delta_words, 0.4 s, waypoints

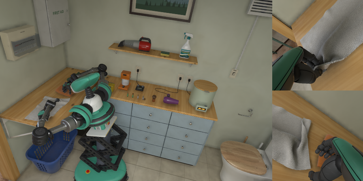R -593 1047 1558, 2 100 -1, -91 3 42, 49, tips 15 15 125, 21 79 125, 4 79 125, -13 80 121, -28 82 109. L -672 1124 1224, 8 100 -2, 95 -9 -31, 0, tips 16 -46 123, 22 -58 126, 4 -53 124, -13 -50 122, -27 -52 109. Base. Camera 2011, 5 52 85, 99 -10 0

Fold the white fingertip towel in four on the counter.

R left 2 up 6 near 2 tipnear 1 ccw 16 tipright 1 open 1t500499500i500500500m500500500r500500500l500500500 L near 1 tipaway 0t502481491i498515494m501505497 B500500499
